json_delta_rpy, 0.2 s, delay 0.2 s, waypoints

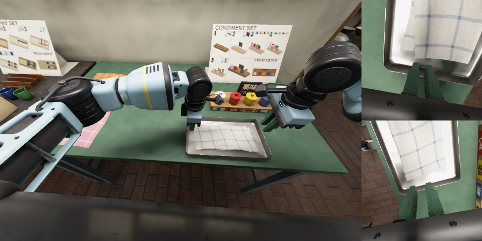R 458 -265 131, 7 -1 -100, 100 1 7, 17. L 499 -21 45, -1 0 -100, -100 0 1, 11. Base. Head 4 52. Camera 204 5 458, 61 4 -79, 7 -100 0

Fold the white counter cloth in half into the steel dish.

{"right": {"position": {"x": 0.2, "y": 0.0, "z": 0.3}, "rotation": {"roll": 0.0, "pitch": -0.2, "yaw": 0.4}}, "left": {"position": {"x": 0.0, "y": 0.0, "z": -15.0}, "rotation": {"roll": 0.0, "pitch": 0.1, "yaw": 0.0}}, "base": {"forward": 0.4, "left": -0.3, "turn_left": 0.0}, "head": {"pan": -0.5, "tilt": -0.1}}
